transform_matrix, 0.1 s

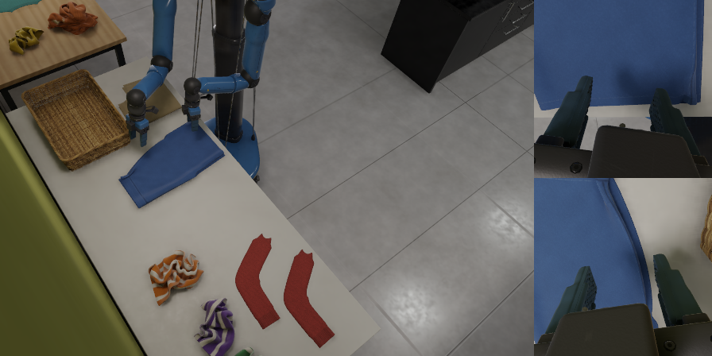R 592 -115 950, 23 1 -97, -28 -96 -7, 58. L 382 43 921, 13 0 -99, -69 -71 -9, 58. Base. Camera 1568 777 2554, -54 -15 -83, -38 92 8
right matrix: 0.932 -0.277 0.233 0.592 -0.286 -0.958 0.005 -0.115 0.221 -0.071 -0.973 0.950; gripper: 0.058
left matrix: 0.708 -0.695 0.127 0.382 -0.701 -0.714 0.001 0.043 0.090 -0.089 -0.992 0.921; gripper: 0.058
base: 0.000 0.000 0.000

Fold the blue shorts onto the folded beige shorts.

right matrix: 0.969 -0.142 0.203 0.580 -0.146 -0.989 0.004 -0.112 0.200 -0.034 -0.979 0.944
left matrix: 0.590 -0.798 0.124 0.406 -0.803 -0.595 -0.010 0.055 0.082 -0.094 -0.992 0.918
